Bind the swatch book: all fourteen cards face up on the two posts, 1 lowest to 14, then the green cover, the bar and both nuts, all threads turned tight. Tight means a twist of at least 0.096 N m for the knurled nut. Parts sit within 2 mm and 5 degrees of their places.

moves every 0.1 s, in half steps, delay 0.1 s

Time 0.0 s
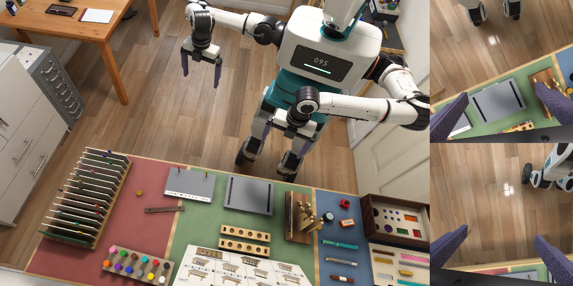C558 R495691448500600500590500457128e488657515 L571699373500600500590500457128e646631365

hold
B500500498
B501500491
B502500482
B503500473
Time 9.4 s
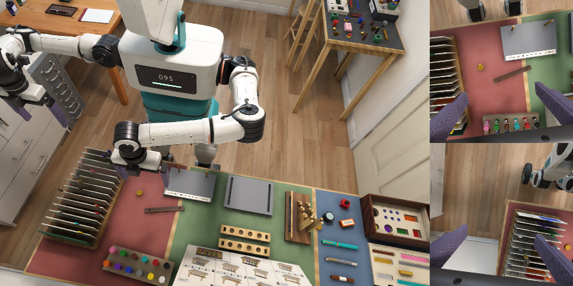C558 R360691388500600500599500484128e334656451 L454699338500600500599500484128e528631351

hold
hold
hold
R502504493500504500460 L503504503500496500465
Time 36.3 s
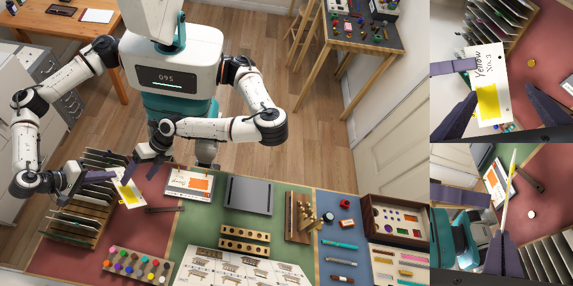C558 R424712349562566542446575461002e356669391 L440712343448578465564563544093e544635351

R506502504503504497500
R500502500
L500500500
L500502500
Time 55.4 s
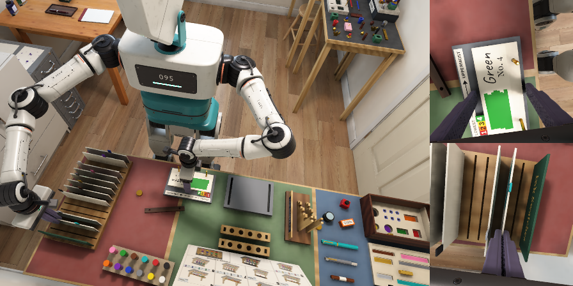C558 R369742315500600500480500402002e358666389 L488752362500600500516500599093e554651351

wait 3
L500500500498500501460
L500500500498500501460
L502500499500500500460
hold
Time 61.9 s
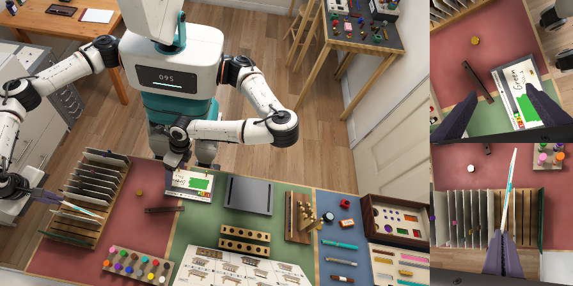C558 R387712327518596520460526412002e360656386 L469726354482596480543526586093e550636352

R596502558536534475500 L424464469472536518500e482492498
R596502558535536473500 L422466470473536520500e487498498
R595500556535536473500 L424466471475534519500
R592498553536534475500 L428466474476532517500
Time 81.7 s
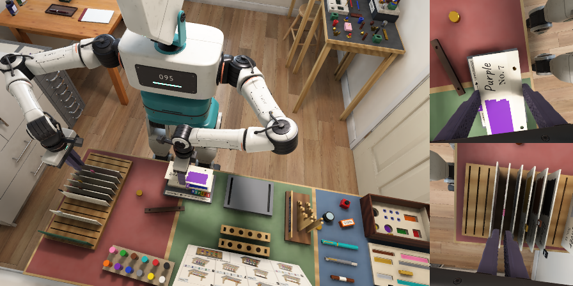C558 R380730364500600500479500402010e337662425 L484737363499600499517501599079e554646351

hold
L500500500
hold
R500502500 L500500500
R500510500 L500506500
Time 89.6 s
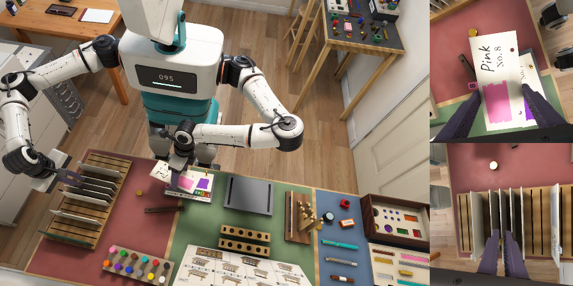C558 R384726346511598514467517407010e345663405 L482732356491599489530513594079e560644354

R448524497474476517500 L564530533522474484500
R465516497483482512500 L538528519513484489500
R480510498492490507500 L518520509507492496500
L507510502
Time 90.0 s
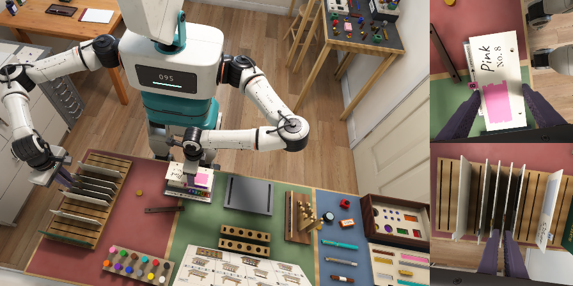C558 R376730346500600500480500402010e341663412 L492737362500600500517500599079e564647355

hold
hold
hold
R500510500 L498504501
R500524500 L498510501498500501500
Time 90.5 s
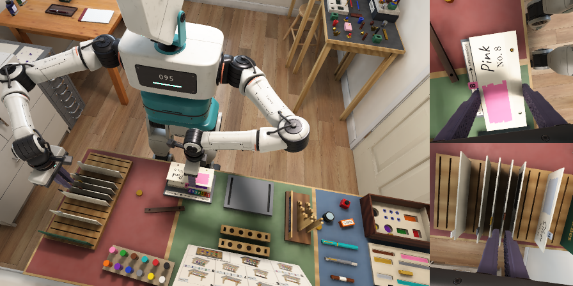C558 R376730346500600500480500402010e341663412 L492738361500600500516500599079e564648355

R500540500 L500516500e493504498
R498548501e501508502 L500518500e493502498
R498544501 L499514498
R500530500 L500510500
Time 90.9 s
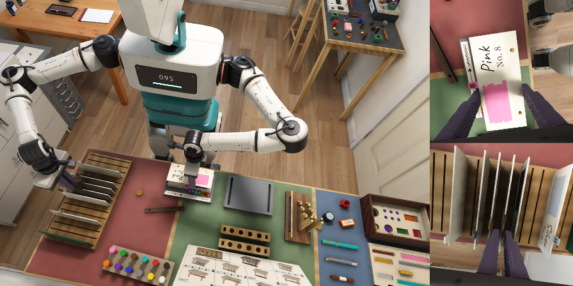C558 R376739346500600501480501402010e341665412 L492741361500600500516500599079e563649354

R502516499 L500506500
R500504500
hold
hold
R500500500500500500490 L500512500
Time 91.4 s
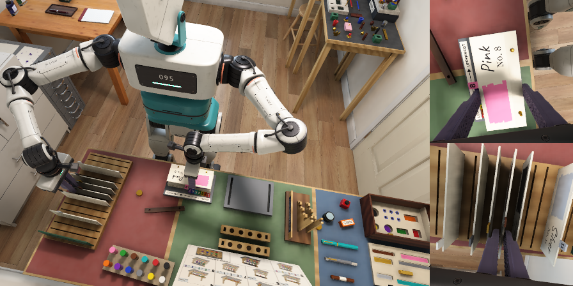C558 R376742346500600500480500402010e342666412 L492742361499600500516500599079e563649354

L500526500
L500530500
L500526500500500500514
L500516500
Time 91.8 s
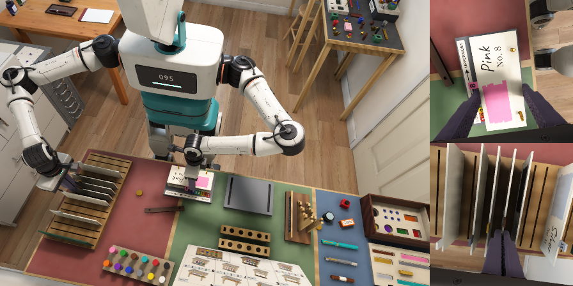C558 R376742346500600500480500402002e342666412 L492748361500600500516500599079e562653353

hold
hold
hold
hold
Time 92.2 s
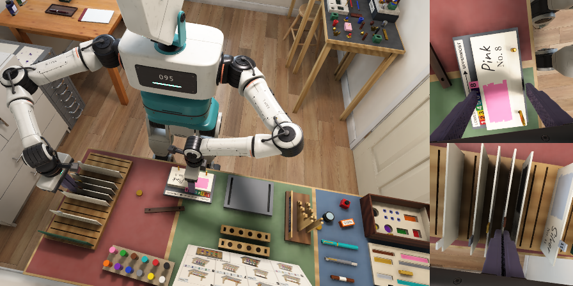C558 R376742346500600500480500402002e342666412 L492749361500600500516500599093e562653353

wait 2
R501480502 L500480500
R500456500 L500460500
R500422500 L495438498498502501500
R502396499 L486426496496506501500
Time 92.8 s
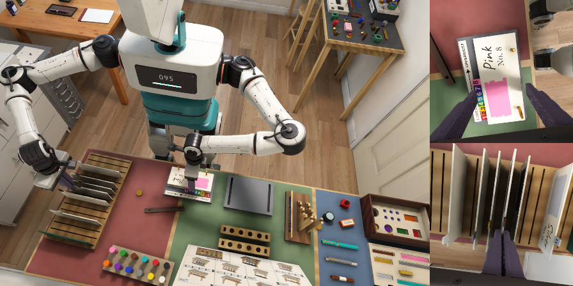C558 R376732346500600500480500402002e341663412 L492741361499600499517501599093e563649354

R509392501503504497500 L468438488489514506500
R520406504508510493500 L451458481484522510500e479472494
R542440505519518487500 L434468474479528513500e471478491
R563474506528526482500 L424470469476532517500e470484491
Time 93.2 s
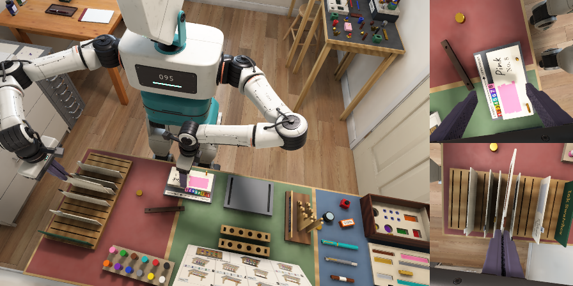C558 R381713347506600507472508404002e343657408 L482730357492599488531514594093e559642353

R577496508535532478500 L419468468474534517500
R584502509536534475500 L419466468474534517500
R584502509534536476500e527512461 L420466470475534519500
R583502507534536476500e523512469 L420466470473534520500
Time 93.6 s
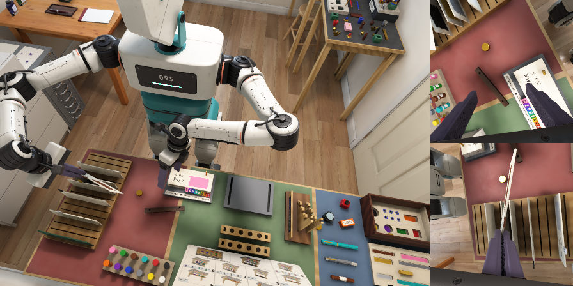C558 R398712349527592529454539420002e350660397 L464722350474593474551536578093e552640352

R585502507534536476500 L421466472472534518500
R584500505534534476500 L421466472474534517500
R581498502534534476500 L423466474476532517500e484498495
R575498502532532476500 L433470478480528515500
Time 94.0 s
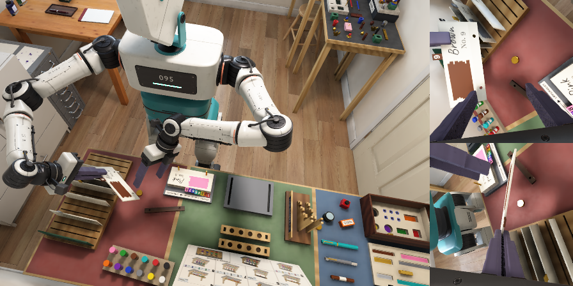C558 R417712350552575541445566449002e354665392 L447715344455582466562557554093e548640351

R556498502523524481500 L452478485485520512500
R534500501513516489500 L471488491490512508500
R517498500507508496500 L486494496495506504500
hold
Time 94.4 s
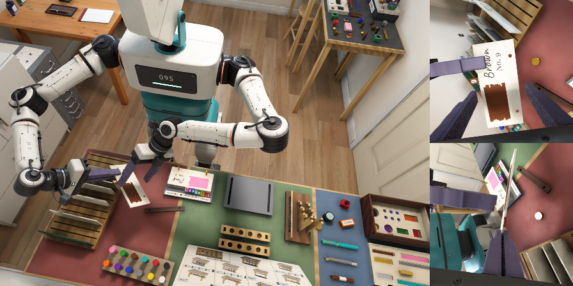C558 R425712350564564542446576465002e355669392 L439712342447577464564564542093e546641350

R500500500
hold
L500502500
L495508498
L489514493
L487518492
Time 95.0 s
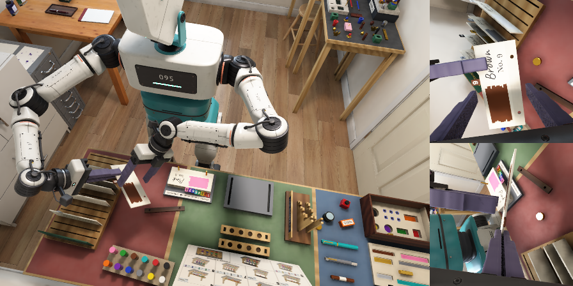C558 R426712350564564542446577465002e355669392 L438713341446577465564564542093e545642350

L487518492500500500460
L492512494500500500460
L497504499500500500460
hold
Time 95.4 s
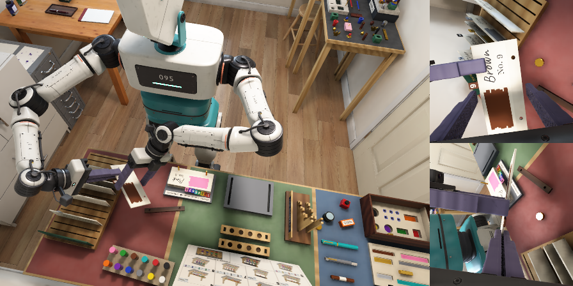C558 R426712350564564542446577465002e355669392 L436716340446577465564564542093e543644349

hold
L500498500500500500460
R500500500499500498518 L500498500500500500490
L500500500501500502490
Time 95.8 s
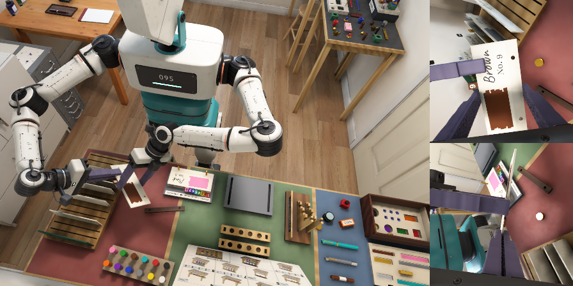C558 R426712350564564542446577465002e355669392 L436716340447577465564564542079e543644349

L500500500501500502490
hold
hold
hold
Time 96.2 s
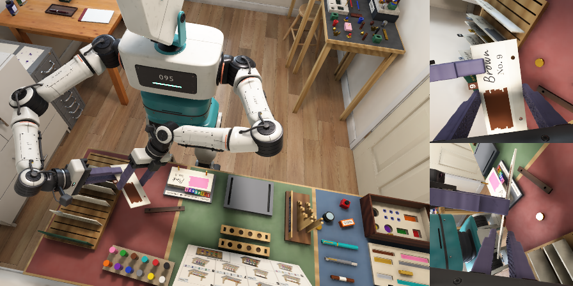C558 R426712350564564542447577465020e355669392 L436716340446576465564564542079e544644349

R497498497
R479482488498500501500
R463468479497498503500 L502500499
R457482485492492507500 L512504504503496497500
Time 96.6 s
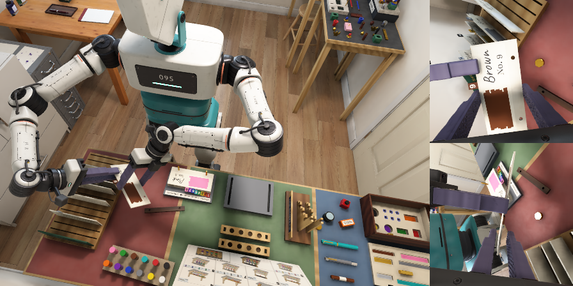C558 R421708348564565542446576464020e356667391 L436716340446576465564564542079e544644349

R455506499485484512500 L527510510508488493500
R446526508476476517500 L551518519516478490500
R438536511471470521490 L573526528525470485500e515490506
R434538510468468524500 L587532531528464482500e519486506
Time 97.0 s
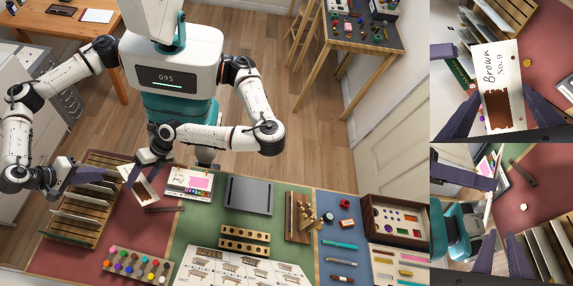C558 R409713348548578539446562443020e353664393 L447720344457584467560554559079e546643350

R434538510466466524500 L590534535529460479500
R432538511467466522500 L591534538531460479500
R431536509467466522500 L591532538531462479500
R433536508468468524500 L593534538531462479500
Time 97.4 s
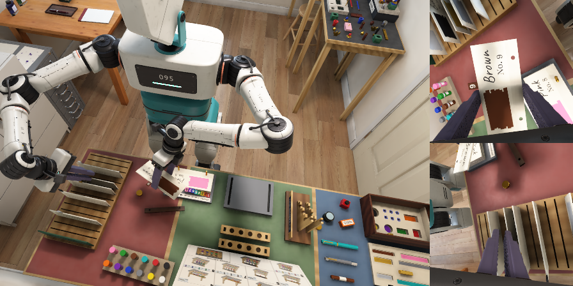C558 R394721350525593526456535417010e347662401 L467727352479595478545529585079e552643351

R435534508468468524500 L591534538531460479500
R436532505469468521500 L583532539527464480500e526508508
R442530505471472521500 L573532534524468483500e524508509
R457522504478480516500 L550528523517478488500
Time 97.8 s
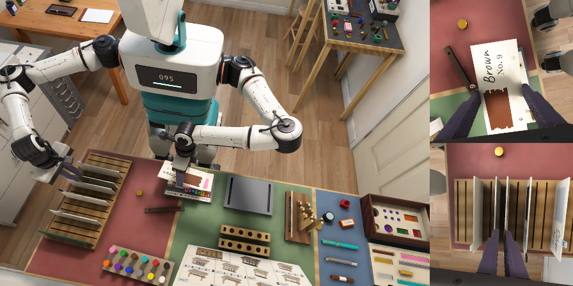C558 R380728352504600506474507404010e341662413 L485734360496600495521505598079e559645353

R475512502486486509500 L527524512510488492500
R487506500 L512516504
hold
hold
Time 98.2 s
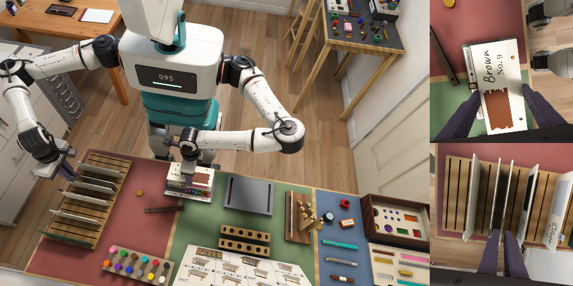C558 R377730352500600500480500402010e339662417 L489738362500600500516500599079e560647353

hold
R500512500 L497504499
R500526500 L497510499
R500540500 L497516499
R499546498 L500518500
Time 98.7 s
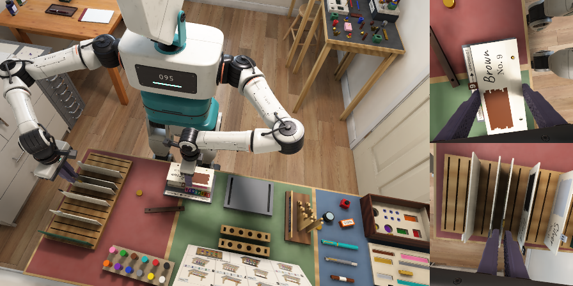C558 R377734352500600500480500402010e339663417 L489739362500600500516500599079e560649353

R498542501 L500514500
R498530501 L500510500
R500516500 L500506500
hold
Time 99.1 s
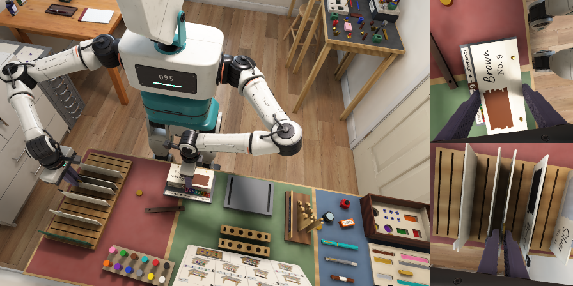C558 R377742352500600500480500402010e340666417 L489742362500600500516500599079e559650353

R500500500
hold
R500500500500500500490 L500502500
L500510500
L500520500
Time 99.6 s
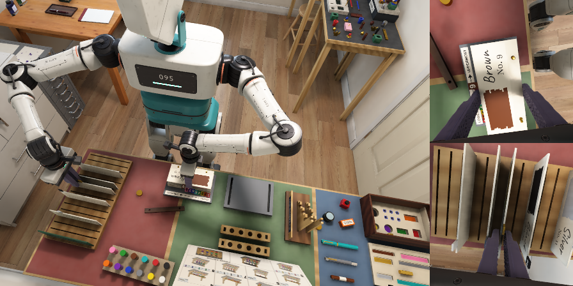C558 R377742352500600500480500402010e340666417 L489743362500600500516500599079e559651352

L500526500
L500526500500500500514
L500514500
L500504500
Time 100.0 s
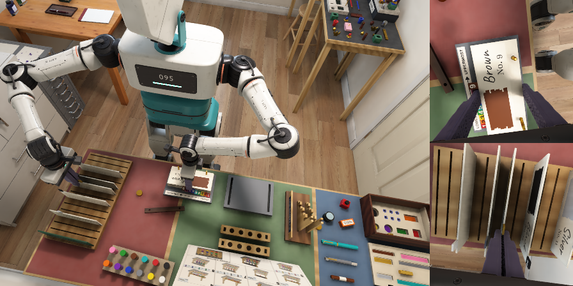C558 R377742352500600500480500402002e340666417 L489748362500600500516500599079e558654352

hold
hold
hold
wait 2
R500480500 L500480500
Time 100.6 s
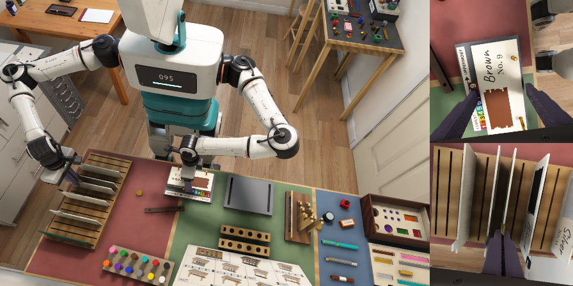C558 R377742352500600500480500402002e340666417 L489748362500600500516500599093e558654352

R500456500 L500458500
R500422500 L495438498498504501500
R500396500 L485430494495508504500e502456506
R506392500504504499500 L468442488490514508500
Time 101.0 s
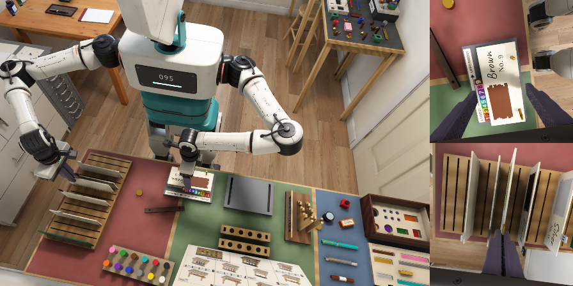C558 R377726352500600499480500402002e339661417 L487736361498600498519503598093e560646353

R520406502511510494500e509470471 L451462481484522510500
R542442500521518487500e518478454 L438470473479528513500
R563476499528526482500 L428470470476532517500
R576496499533532478500 L426468470474534517500
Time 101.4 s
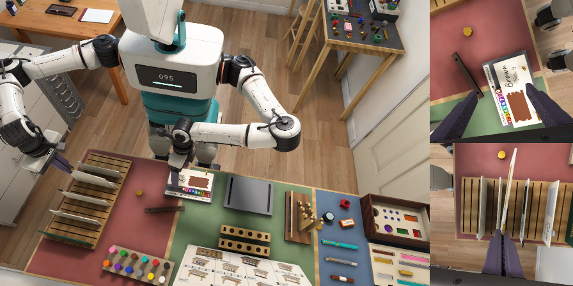C558 R385712352510599513468515407002e343657408 L474728356487598484537520591093e554642352

R580502498534534476500 L424466471474534517500
R582504497534536476500 L424466471474534517500
R583502497534536476500 L424466471474534517500
R583500497536536475500 L423466472475534519500e482496498
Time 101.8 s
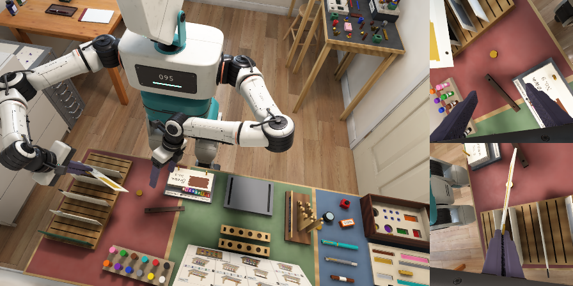C558 R404712352533588533450546426002e350661397 L458720349469591471555542572093e549641351

R581500495534536476500 L425466473475532519500e487496498
R578500494532534476500 L430468475476530517500
R574498494530532477500 L438470479478528516500
R555498494523524481500 L454478484485520512500
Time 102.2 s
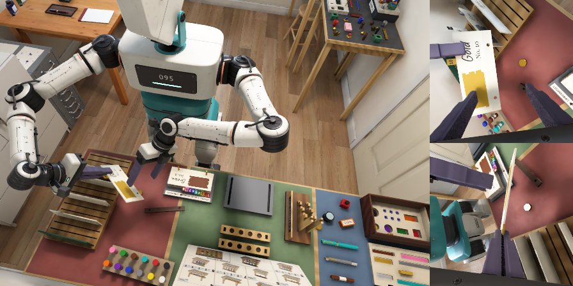C558 R419712351555573541445568452002e354666393 L444714344453581465563559551093e547641350

R534498495515516488500 L474488492490512508500
R516500499 L488494496495506504500
hold
R500500500
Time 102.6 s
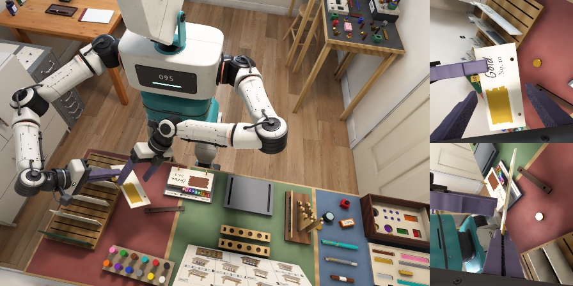C558 R426712350564565542446576464002e355670392 L439711342446576464564565542093e546642350

hold
L500502500
L495508498
L489516493
L486520490
